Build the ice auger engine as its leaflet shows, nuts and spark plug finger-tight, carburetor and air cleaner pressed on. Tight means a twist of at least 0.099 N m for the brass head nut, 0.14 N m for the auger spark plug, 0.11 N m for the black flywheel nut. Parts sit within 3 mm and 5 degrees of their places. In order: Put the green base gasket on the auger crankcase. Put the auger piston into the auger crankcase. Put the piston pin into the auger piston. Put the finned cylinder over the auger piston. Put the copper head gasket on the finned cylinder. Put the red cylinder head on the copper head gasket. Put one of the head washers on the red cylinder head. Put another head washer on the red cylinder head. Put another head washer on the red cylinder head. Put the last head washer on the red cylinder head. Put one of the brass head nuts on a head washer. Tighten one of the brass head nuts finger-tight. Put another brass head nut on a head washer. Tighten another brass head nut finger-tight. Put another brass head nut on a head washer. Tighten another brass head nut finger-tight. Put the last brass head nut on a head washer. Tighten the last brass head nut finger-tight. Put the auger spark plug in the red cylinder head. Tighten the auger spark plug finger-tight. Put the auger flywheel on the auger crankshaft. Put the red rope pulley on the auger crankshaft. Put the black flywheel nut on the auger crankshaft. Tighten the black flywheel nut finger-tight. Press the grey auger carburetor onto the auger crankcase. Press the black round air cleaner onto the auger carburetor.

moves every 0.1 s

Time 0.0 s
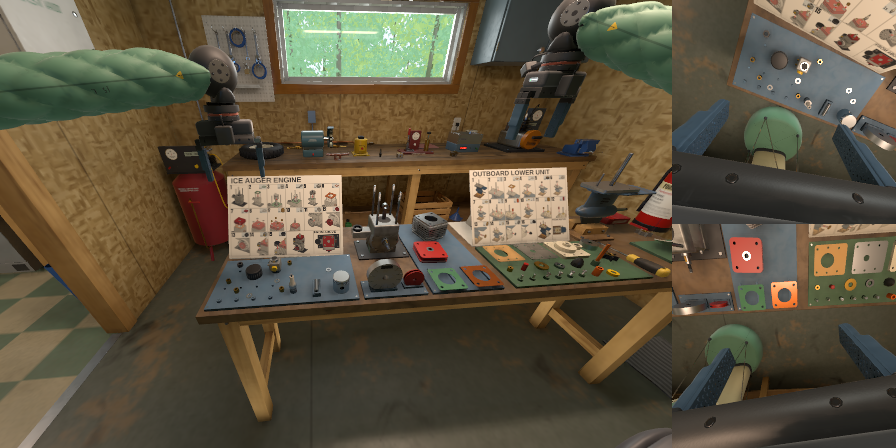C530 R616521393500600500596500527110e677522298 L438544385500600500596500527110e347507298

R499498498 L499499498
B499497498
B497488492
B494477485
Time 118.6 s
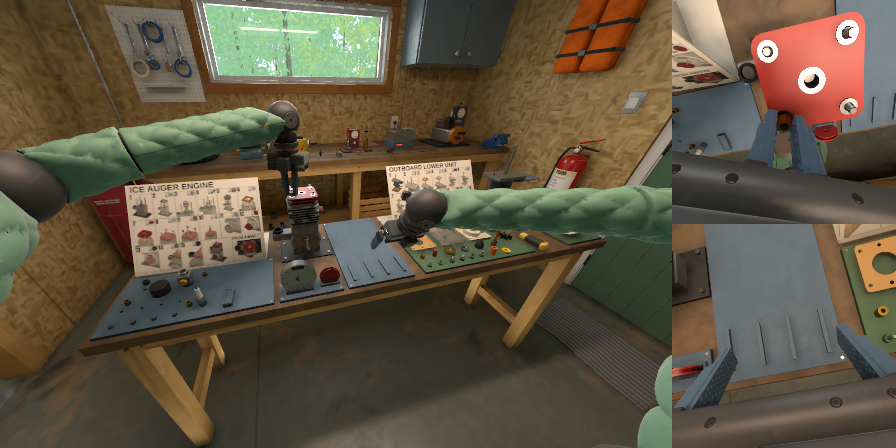C530 R541598392485582555597500526106e668541321 L464568415500600500599500483021e373529327

hold
L500498499500496500500
L500498499500477500500
L500498498500456500500e506495502
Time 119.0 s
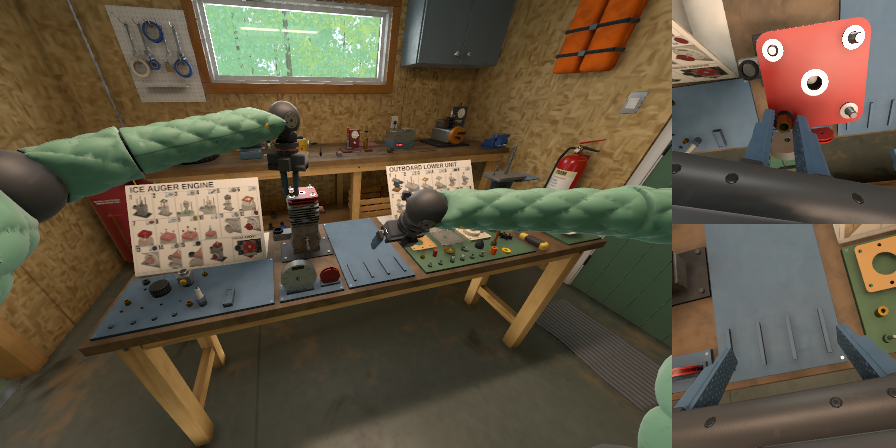C530 R541598392485582555597500526106e668541321 L464568415500600500600500497021e374528327

L499499498500446500500
L499499498500443500500
L499499499500444500500
L499498499500444500500e506492501
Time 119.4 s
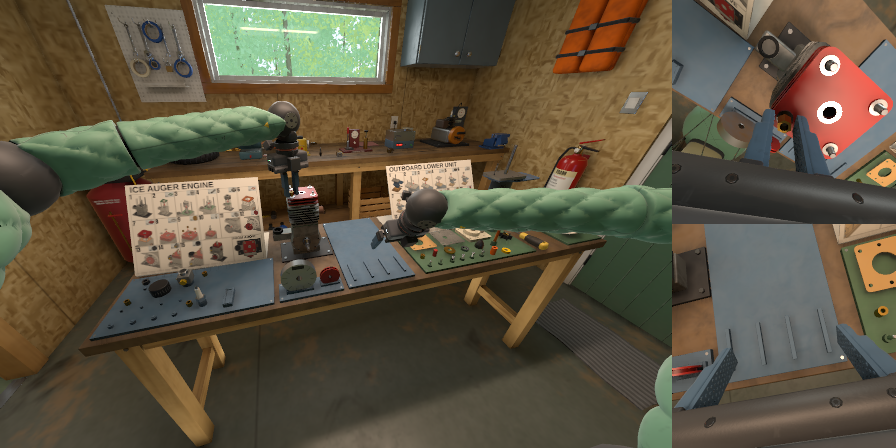C530 R541598392485582555597500526106e668541321 L464568415500600500570501571021e374525326

L500498499500444500500
L500498498501444500500
L499498498501444500500
L499498498500444500500e506492501
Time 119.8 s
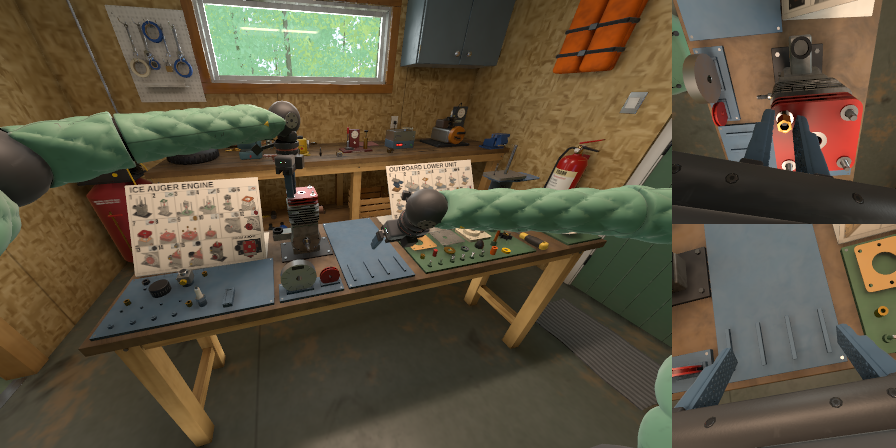C530 R541598392485582555597500526106e668541321 L464568415500600500495500600021e374520325

L499499499500444500500
L499498499500445500500
L499498499500444500500e508491501
L500498499501444500500
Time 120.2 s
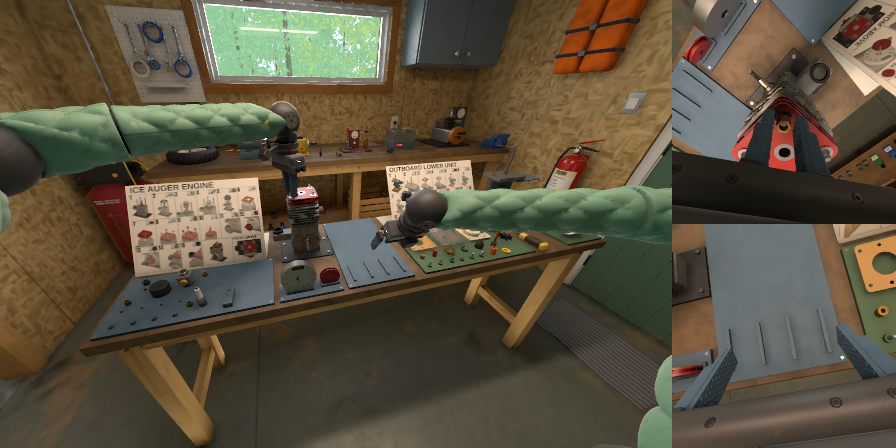C530 R541599392485582555597500526106e668541321 L464568415500600500423500563021e375515324

L500498498501443500500
L499498498500443500500
L499498499500443500500e510490501
L499498499500444500500
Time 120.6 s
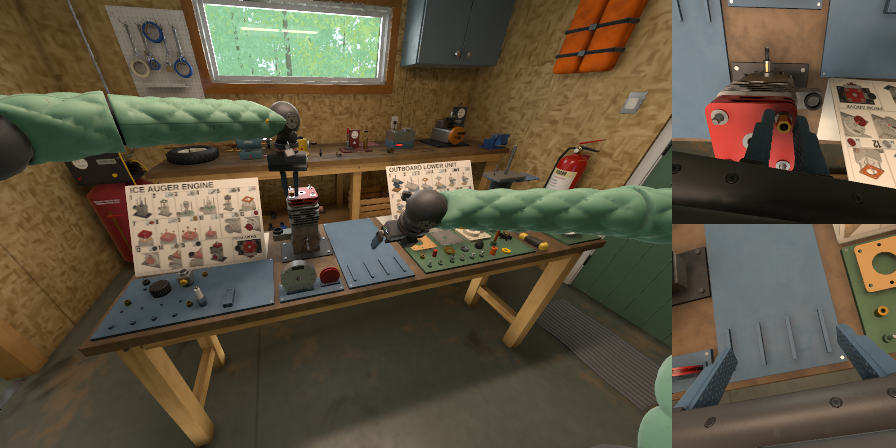C530 R541598392485582555597500526106e668541321 L464568415500600500401500484021e377508322

L499498498500445500500
L499498498500444500500e511488500
L499499499500443500500
L499498499500445500500
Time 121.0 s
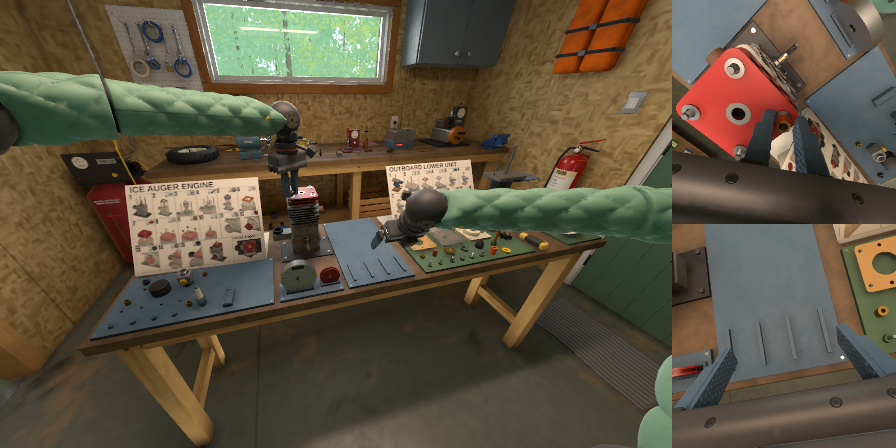C530 R541598392485582555597500526106e668541321 L464568415500600500437500422021e379501320

L500498498500444500500
L500498498500446500500e514486500
L499499499500455500500
L499498499500467500500
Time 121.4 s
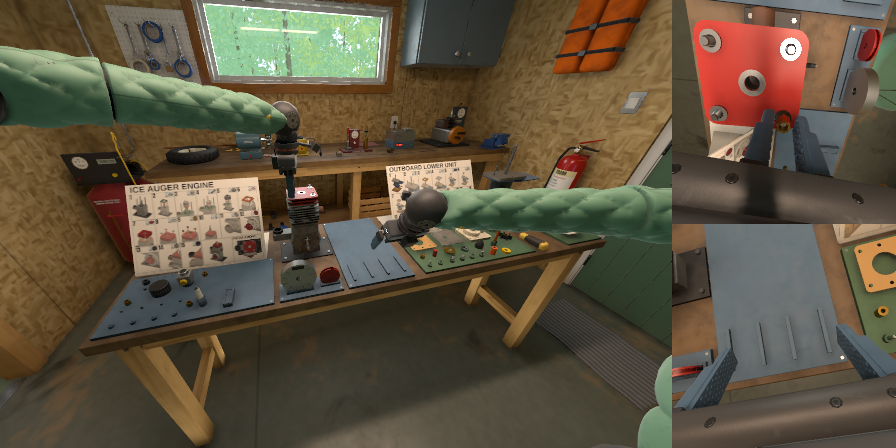C530 R541598392485582555597500526106e668541321 L464568415500600500513500401021e383494318

L499499498500483500500
L499498498500494500500
hold
L499498499500500500485
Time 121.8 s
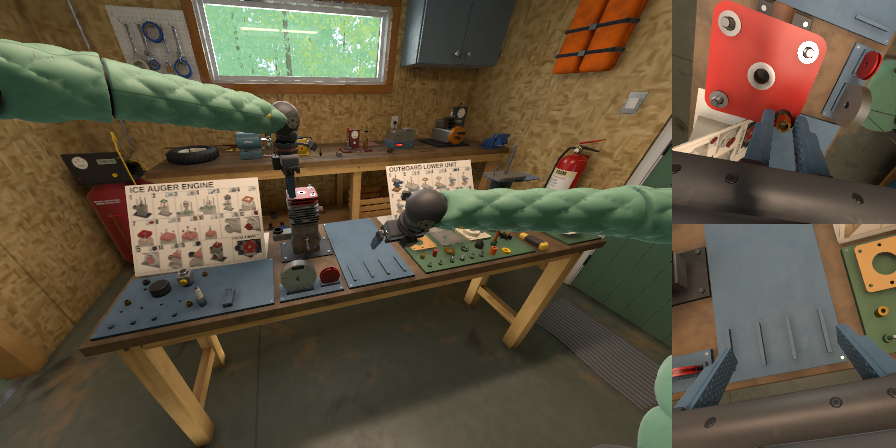C530 R541598392485582555597500526106e668541322 L464568415500600500535500406021e384492318

hold
hold
hold
L499499498500504500500
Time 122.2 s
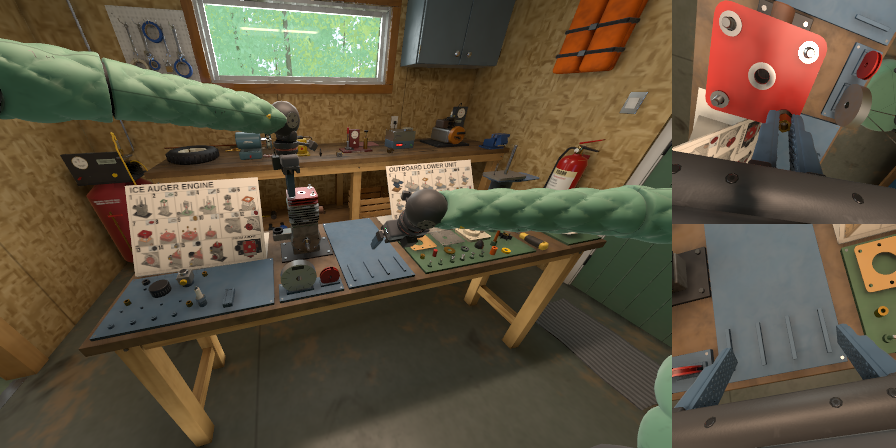C530 R541598392485582555597500526106e668541321 L464568415500600500535500406012e384492318

L499499498500524500500
L500499498500544500500
L500499498500555499500
L500499498500557499500
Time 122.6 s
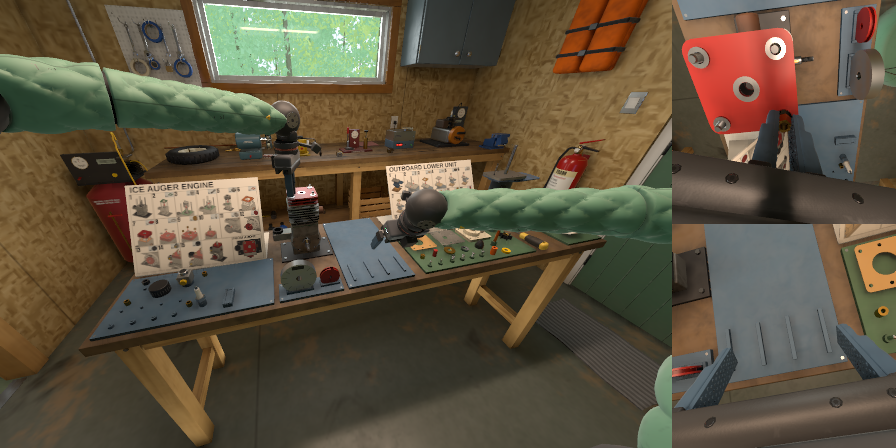C530 R541598392485582555597500526106e668541321 L464568415500600500482500402012e381498319

L500499498500557499500e497522510
L500499498500556499500
L500499498500556499500
L499499498500557499500
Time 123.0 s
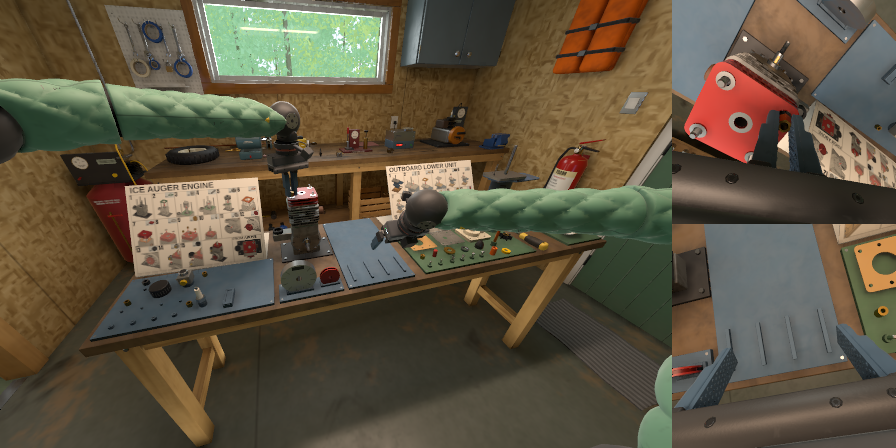C530 R541599392485582555597500526106e668541321 L464568415499600500415500448012e378505321

L499499498500557499500
L499499498500557499500e501520509
L499499498500556500500
L499499498500557500500
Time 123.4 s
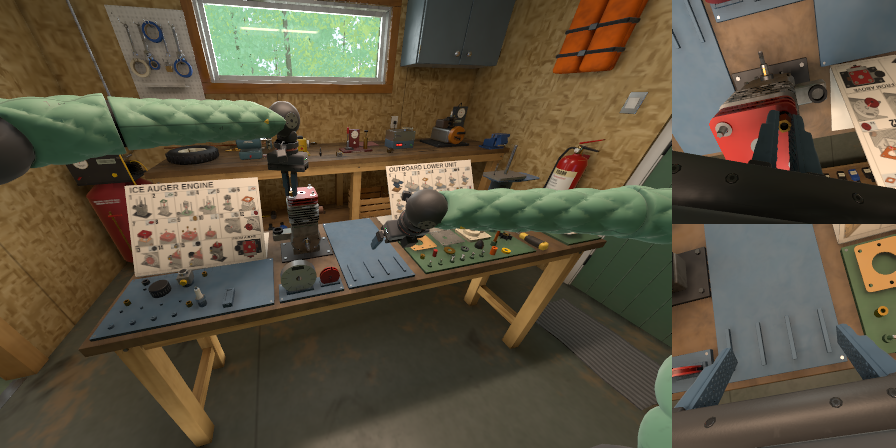C530 R541598392485582555597500526106e668541321 L464568415500600500404499528012e376512323

L499499498500557500500
L499499498500556500500
L499499498500557500500e504516508
L499499498500556500500
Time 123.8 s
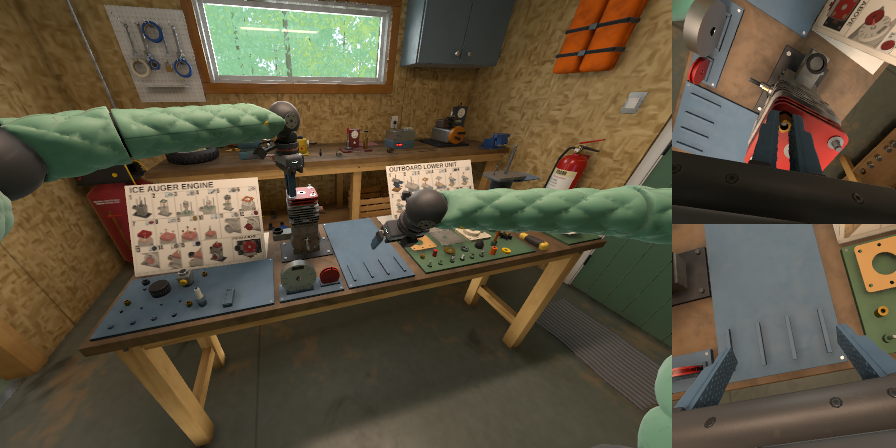C530 R541598392485582555597500526106e668541321 L464568415500600500458500591012e374518324

L499499498500556500500
L499499498500557500500
L499499498500555500500e505513507
L499499498500557500500
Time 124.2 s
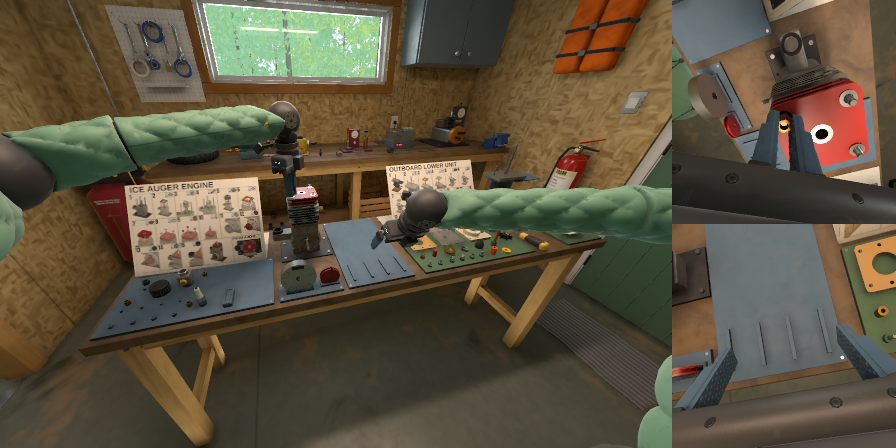C530 R541598392485582555597500526106e668541321 L464568415500600500529500596012e374522325

L499499498500556500500
L499499498500557500500
L499499498500556500500e506512507
L499499499500555500500
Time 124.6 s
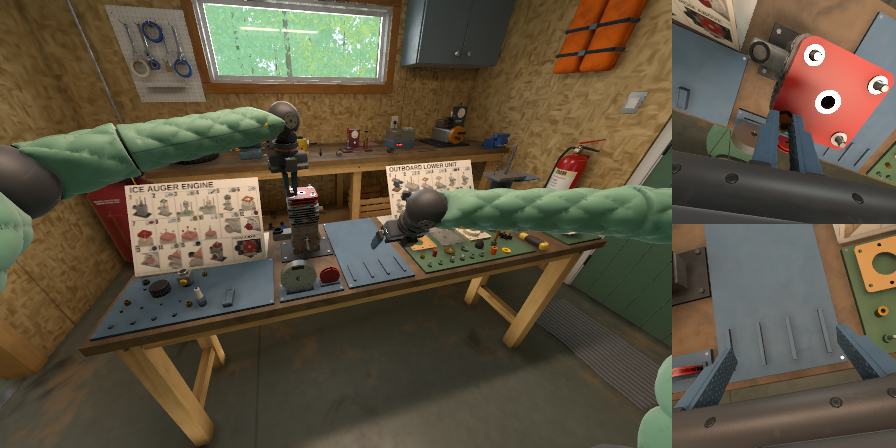C530 R541598392485582555597500526106e668541321 L464568415500600500594500533012e373527326

L499499499500545500500
L499499499500533500500
L499499499500517500500
hold
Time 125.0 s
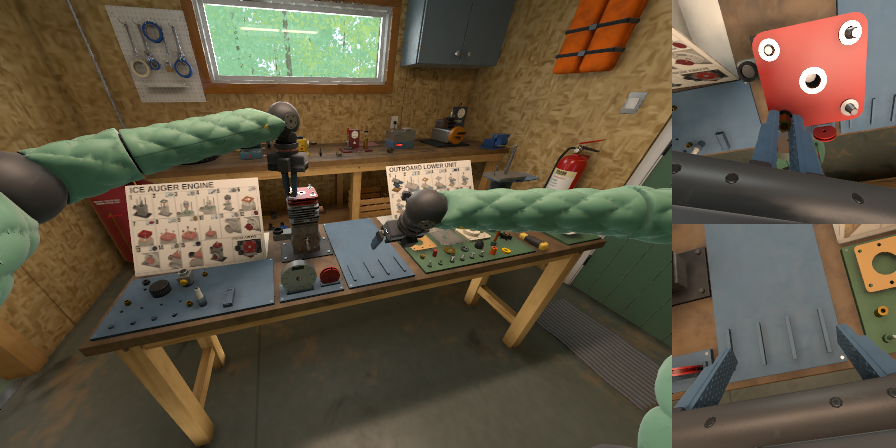C530 R541598392485582555597500526106e668541321 L464568415500600500599500484012e373529327

L499499499500501500500
hold
hold
L499499499500500500510
L499499499500500500509
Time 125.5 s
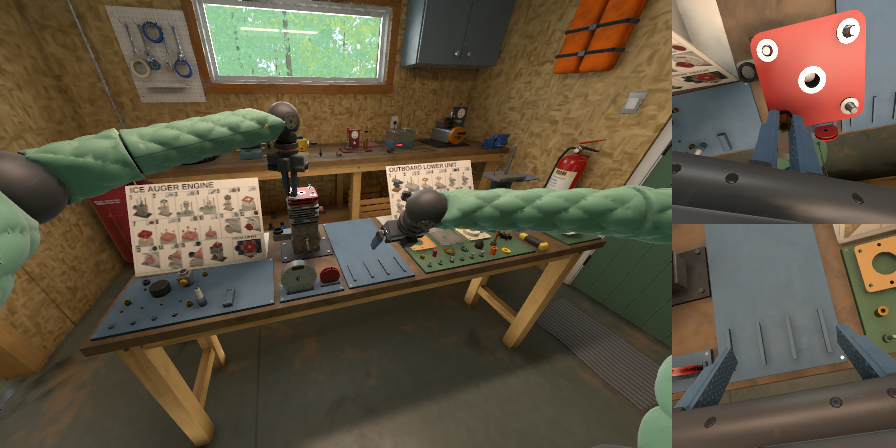C530 R541598392485582555597500526106e668541322 L464568415500600500598500483020e373529327

hold
hold
L500498498500496500500
L500497498500477500500
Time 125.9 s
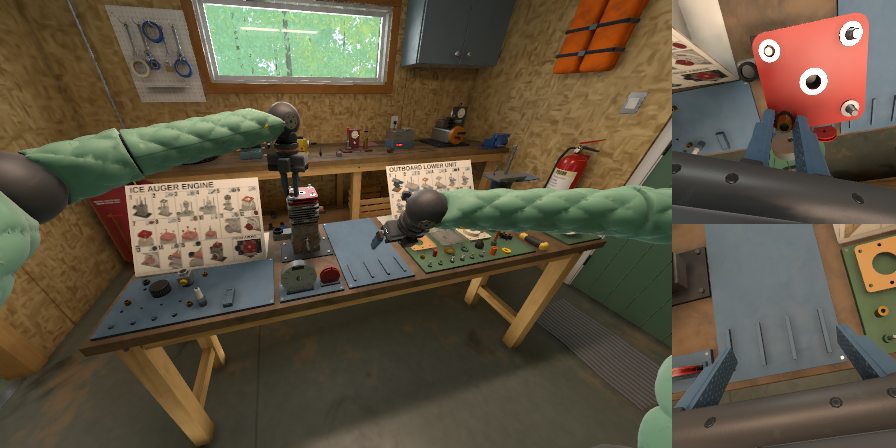C530 R541598392485582555597500526106e668541321 L464568415500600500599500485021e373529327

L499498498500456500500e506494502
L499498498500445500500
L499498498500443500500
L499499499500444500500
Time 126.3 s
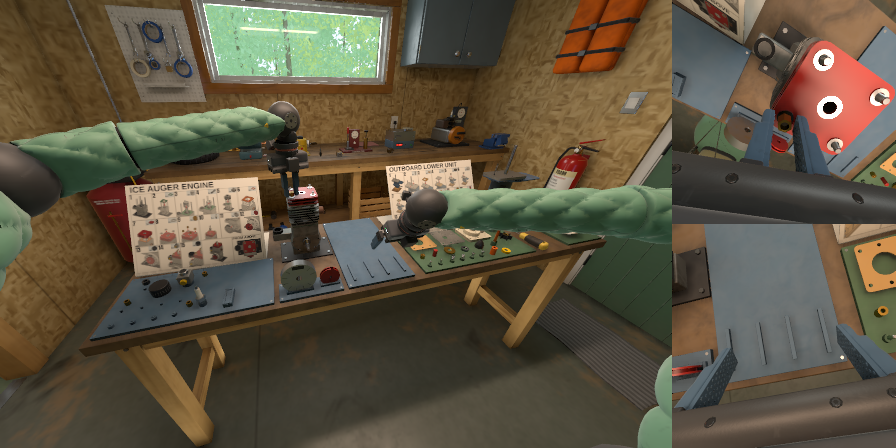C530 R541598392485582555597500526106e668541321 L464568415500600500577500563021e374525326

L499499499500443500500
L500498498500444500500e506492501
L500498498500445500500
L499498499500444500500
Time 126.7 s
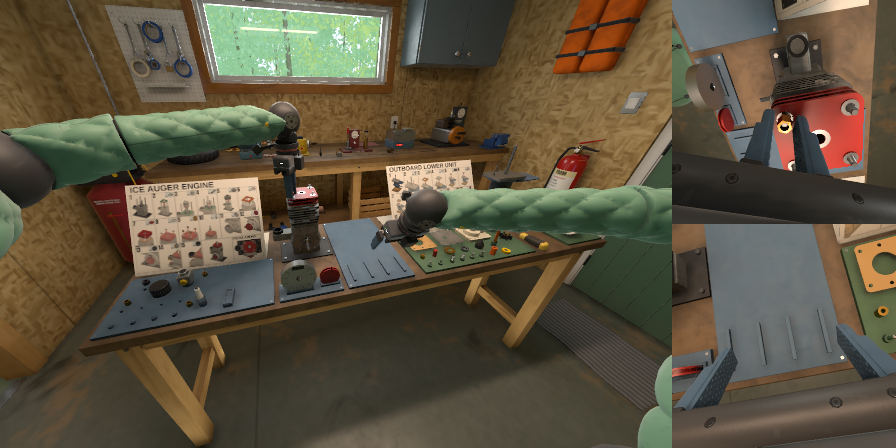C530 R541598392485582555597500526106e668541321 L464568415500600499506501600021e374521325

L499498499500443500500
L499498499501443500500e507491501
L500499498501443500500
L500498498500444500500
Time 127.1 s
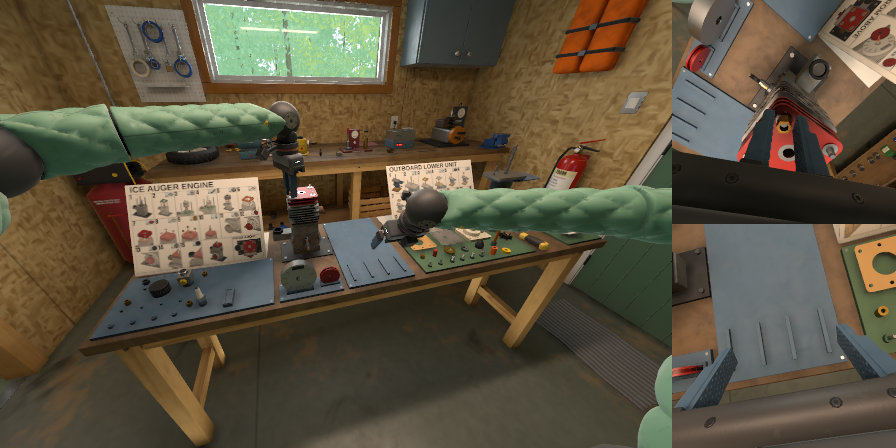C530 R541598392485582555597500526106e668541321 L464568415500600500430500571021e375516324

L499498499500444500500e509491502
L499499499500442500500
L499498498500444500500
L499499498500443500500
